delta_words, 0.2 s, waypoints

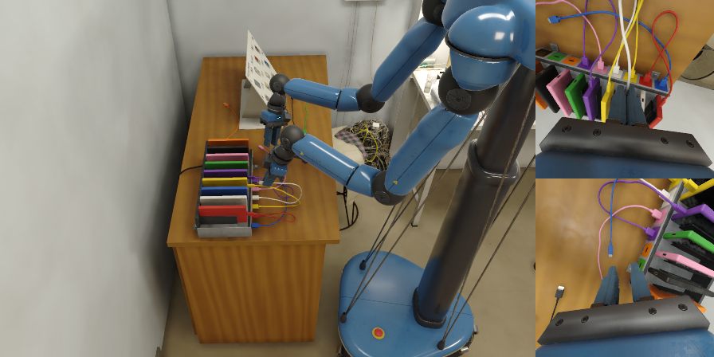R -4 1036 1312, -16 95 -28, -80 -29 -53, 23. L -16 1018 1080, -34 93 14, 1 15 -99, 6. Base. Camera 1915, -1 68 73, 100 1 0

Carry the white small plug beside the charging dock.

R away 9 tipaway 5 cw 6 tipright 4 L left 7 up 3 near 16 tipnear 3 close 6
